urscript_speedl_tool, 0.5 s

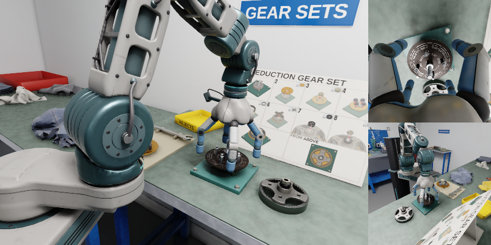R 135 300 572, 0 100 0, 100 0 -9, 138, tips 0 -78 157, 78 0 158, 0 78 157, -78 0 158. Base. Camera 371, 1 36 93, 100 -4 0

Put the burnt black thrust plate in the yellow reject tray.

speedl(in_tool([0.000, 0.000, 0.020, 0.00, 0.00, 0.00]), a=5)
rq_move(62)
set_thumb([0.000, 0.019, 0.000])
set_index([-0.016, 0.000, 0.001])
set_middle([0.000, -0.017, 0.000])
set_ring([0.015, 0.000, 0.001])
set_base([0.000, 0.000, 0.000])
